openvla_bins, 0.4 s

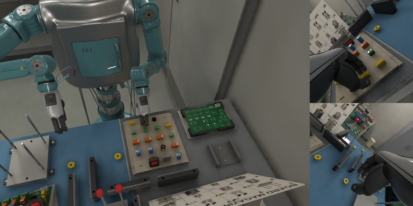R -334 75 845, -1 65 76, 24 74 -63, 34, tips 15 23 124, 21 71 125, 4 71 125. L -55 80 1081, -1 65 76, -24 -74 63, 23, tips 15 -28 125, 23 -65 126, 6 -66 126. Base. Camera 892, 1 -65 -76

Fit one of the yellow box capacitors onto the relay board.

128 128 128 128 128 128 89 128 128 128 128 128 128 128 128 128 128 128 128 128 128 128 0 128 120 128 128 135 128 128 135 128 128 128 128
